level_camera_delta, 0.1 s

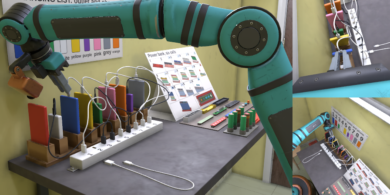R -244 187 909, 33 83 45, 81 0 -59, 11. Base. Camera 384, 0 23 97, 100 1 0

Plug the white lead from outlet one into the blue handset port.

R501504500500500500489 B500500500
